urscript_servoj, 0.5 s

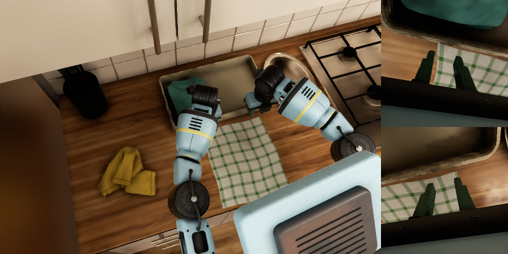R joints 133 4 -105 38 109 -92 33, 674 -111 969, 0 -1 -100, -1 -100 1, 34. L joints 132 2 -102 35 -73 93 -148, 675 99 969, -1 0 -100, 0 -100 0, 34. Torso joints 361. Base. Camera 253 279 1944, 40 -13 -91, -29 -96 1
servoj([2.3235, 0.0760, -1.8348, 0.6605, 1.8965, -1.6037, 0.5674]) # right
rq_move(176) # right
servoj([2.3021, 0.0402, -1.7862, 0.6081, -1.2825, 1.6248, -2.5883]) # left
rq_move(177) # left
set_torso([0.361])
set_base([0.000, 0.000, 0.0000])

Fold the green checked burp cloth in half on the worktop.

servoj([2.3038, 0.1130, -1.8336, 0.7545, 1.8786, -1.5625, 0.6208]) # right
servoj([2.2726, 0.0312, -1.7906, 0.6254, -1.2925, 1.5912, -2.5636]) # left
set_base([0.000, 0.000, 0.0004])
